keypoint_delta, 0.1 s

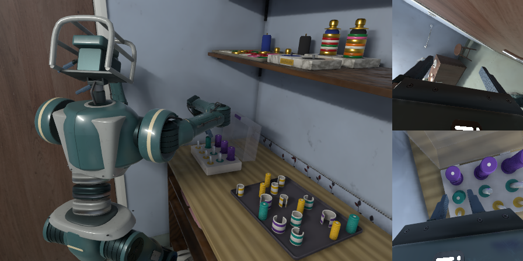R 79 533 1324, 41 90 14, 32 0 -95, 45. L -564 215 1145, -87 44 -22, 35 87 36, 110. Base. Camera 667, 0 36 93, 100 -1 0

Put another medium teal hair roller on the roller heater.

R513479463499500500499500500 L500500500 B500500500
